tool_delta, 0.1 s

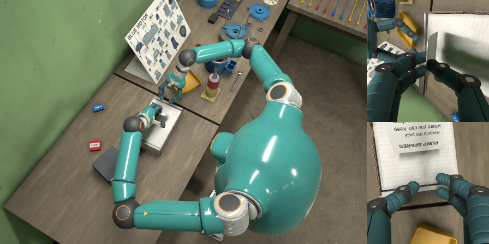R -20 1164 726, -35 89 -30, -86 -17 49, 24, tips 0 -21 146, 12 20 147, -12 19 147. L -62 1104 617, 30 71 64, -31 71 -64, 0, tips 0 6 144, 12 -7 146, -12 -6 146. Base. Camera 2086, 4 89 46, 100 -5 0

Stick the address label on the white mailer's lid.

R500500500500500500501t500500500i500500500m500500500 L500501507t500490495i500508497m500508496 B500500500
